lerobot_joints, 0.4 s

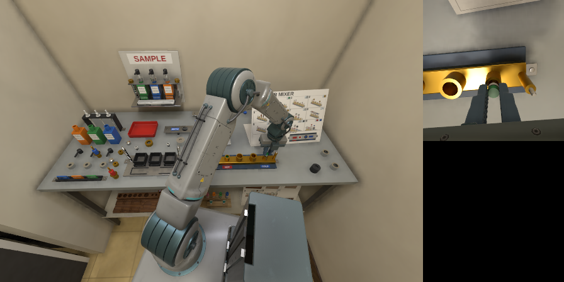R joints 105 45 -24 94 23 46 -63, -226 -471 82, 0 0 -100, -97 -24 0, 15. Torso joints 548. Base. Head -77 49. Camera -59 74 736, 14 -64 -75, -98 -22 0
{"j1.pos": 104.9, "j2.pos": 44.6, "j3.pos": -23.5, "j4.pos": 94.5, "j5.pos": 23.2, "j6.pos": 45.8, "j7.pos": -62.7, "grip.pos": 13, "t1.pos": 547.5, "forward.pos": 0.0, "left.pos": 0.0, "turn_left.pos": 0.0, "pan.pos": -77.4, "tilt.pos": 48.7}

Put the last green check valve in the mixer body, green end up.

{"j1.pos": 104.4, "j2.pos": 46.3, "j3.pos": -24.2, "j4.pos": 94.4, "j5.pos": 25.0, "j6.pos": 44.8, "j7.pos": -64.0, "grip.pos": 0, "t1.pos": 547.8, "forward.pos": -0.1, "left.pos": 0.0, "turn_left.pos": 0.0, "pan.pos": -77.4, "tilt.pos": 48.7}
